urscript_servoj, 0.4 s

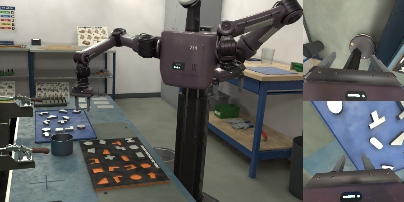R joints 82 129 -104 112 -70 -3 -123, 150 -566 65, 0 0 -100, 25 -97 0, 52. L joints 165 46 -142 140 -73 50 -154, 267 235 281, -25 8 -96, 64 -73 -23, 110. Torso joints 680. Base. Camera 1763 435 621, -91 -34 -26, -36 93 4
servoj([1.4359, 2.2490, -1.8116, 1.9540, -1.2151, -0.0504, -2.1383]) # right
rq_move(136) # right
servoj([2.8786, 0.8008, -2.4731, 2.4515, -1.2698, 0.8779, -2.6910]) # left
rq_move(0) # left
set_torso([0.680])
set_base([0.000, 0.000, 0.0000])

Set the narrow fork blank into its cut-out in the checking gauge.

servoj([1.4248, 2.2956, -1.8615, 1.6782, -1.1635, 0.0565, -2.3620]) # right
servoj([2.8678, 0.7999, -2.4757, 2.4523, -1.2624, 0.8654, -2.6856]) # left
set_torso([0.684])
set_base([0.000, 0.000, 0.0002])
